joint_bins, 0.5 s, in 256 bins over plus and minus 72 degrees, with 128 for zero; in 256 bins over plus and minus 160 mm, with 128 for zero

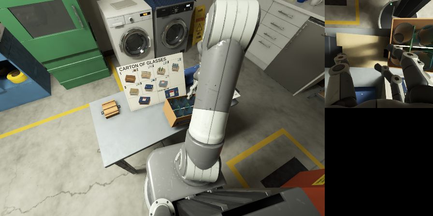R joints 19 30 -7 103 -28 76 -144, 457 -234 121, -34 -2 -94, -17 99 4, 152, tips 0 -101 172, 30 31 187, 0 103 173, -30 -3 175. Torso joints 718. Base. Camera 7 142 773, 52 -13 -84, -24 -97 0

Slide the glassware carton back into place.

129 131 128 125 126 131 125 255 128 127 127 128 128 128 128 121 130 128 121 121 127 128 128 128
